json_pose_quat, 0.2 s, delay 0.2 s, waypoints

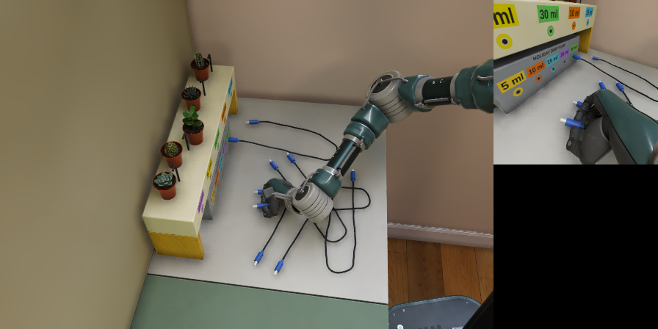R 549 -302 15, 49 -3 -87, -7 -100 0, 2, tips 17 34 106, 18 57 108, 7 44 66, -9 40 58, -21 40 53. Base. Camera 632 421 1134, -4 -61 -79, -99 14 -5
{"arm": {"position": [0.549, -0.302, 0.015], "rotation": [0.009, 0.966, -0.035, 0.256], "gripper": 0.002, "thumb": [0.017, 0.034, 0.106], "index": [0.018, 0.057, 0.108], "middle": [0.007, 0.044, 0.066], "ring": [-0.009, 0.040, 0.058], "little": [-0.021, 0.040, 0.053]}, "base": [0.000, 0.000, 0.000]}

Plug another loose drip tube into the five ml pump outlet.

{"arm": {"position": [0.568, -0.305, 0.034], "rotation": [0.014, 0.966, -0.074, 0.247], "gripper": 0.000, "thumb": [0.018, 0.037, 0.105], "index": [0.019, 0.053, 0.105], "middle": [0.007, 0.044, 0.064], "ring": [-0.010, 0.041, 0.058], "little": [-0.020, 0.040, 0.053]}}
